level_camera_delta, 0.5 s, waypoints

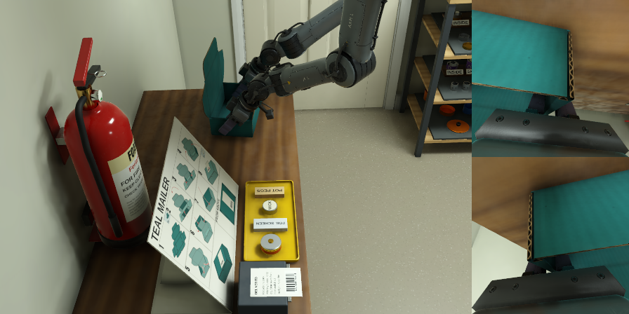R -62 994 1508, -60 79 11, -19 0 -98, 20. L -104 992 1301, -60 79 12, -19 0 -98, 22. Base. Camera 1025, -4 65 76, 100 7 0

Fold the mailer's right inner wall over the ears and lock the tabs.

R495499490501500502500 L498500489 B500500500
